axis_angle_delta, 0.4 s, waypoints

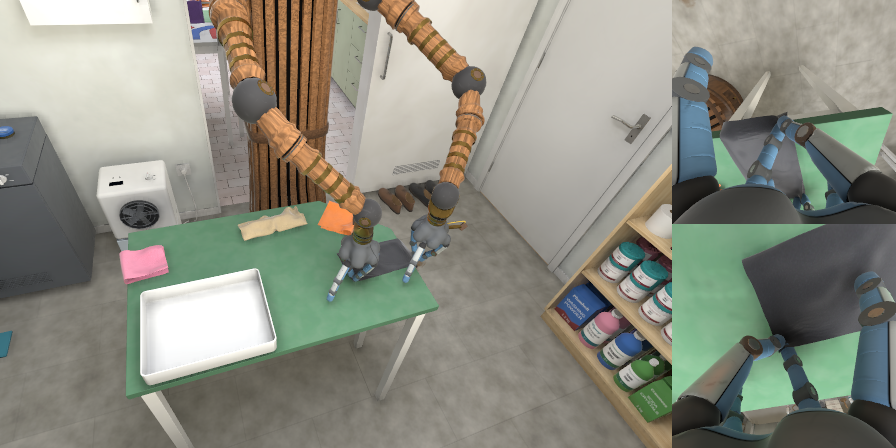R 731 7 864, 0 0 -100, 87 50 0, 0, tips 0 -11 181, 123 0 174, -1 7 182, -123 0 173. L 728 264 869, 1 0 -100, 82 58 1, 0, tips 0 0 179, 124 0 173, -6 -13 183, -123 0 173. Base. Camera 1398 -402 1860, -64 30 -70, 34 94 9

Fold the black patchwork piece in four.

right position: 0.0 0.1 0.0; gripper: 2.5; thumb: 0.0 -1.1 -0.2; index: 2.2 0.0 -1.5; middle: 0.1 1.5 -0.4; ring: -2.2 0.0 -1.6
left position: 0.0 0.0 0.0; gripper: 2.6; thumb: 0.0 2.3 0.0; index: 2.3 0.0 -1.6; middle: 0.6 -1.0 -0.5; ring: -2.2 0.0 -1.5
base: 0.0 0.0 0.0
